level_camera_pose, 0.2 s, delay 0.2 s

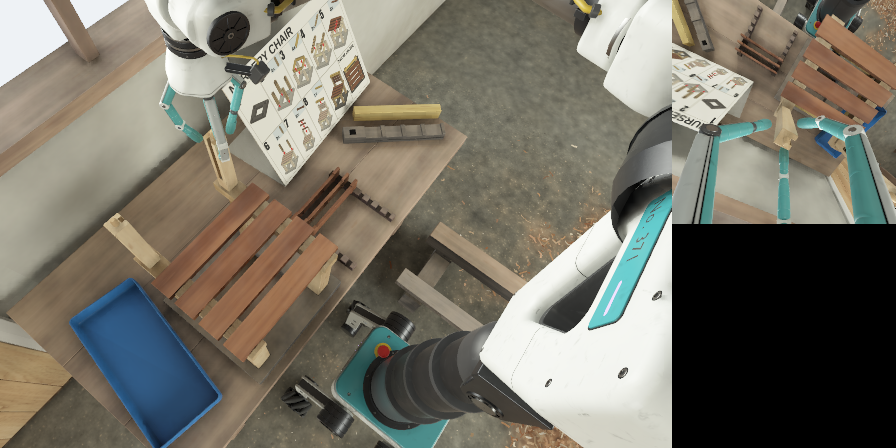R -148 616 411, -2 100 -2, -61 -2 -79, 46, tips 0 -28 199, 26 15 199, -26 15 199. Base. Camera 966, 7 92 40, 100 -8 0
R463654353498600498439498421046t500500500i500500500m500500500 B500500500

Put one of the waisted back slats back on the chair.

R463648353498600498439498421047t500498500i501500500
